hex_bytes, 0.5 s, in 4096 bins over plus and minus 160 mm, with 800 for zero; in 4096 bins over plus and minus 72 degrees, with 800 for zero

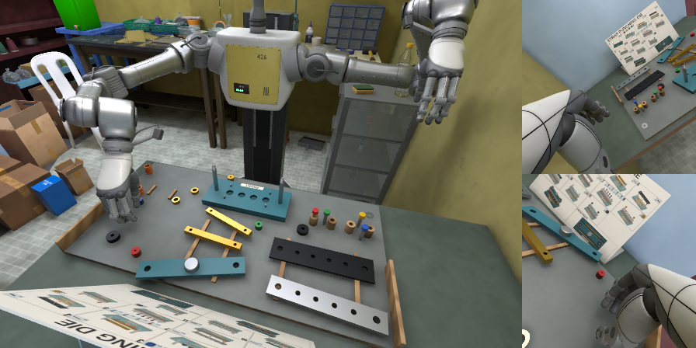R -315 466 427, 0 100 0, -1 0 -100, 28, tips 15 29 134, 25 72 136, 6 73 136, -10 44 71. L 391 242 572, 0 100 0, 27 0 96, 104, tips 9 10 133, 25 -112 135, 7 -113 135, -11 -113 131. Base. Camera 517, 1 63 78, 100 -2 0

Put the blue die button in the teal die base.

7A56847BD8027FE90FBBC800800800800800800800800800800800800800800800800800800000800800800800800800800800800800800800800800800
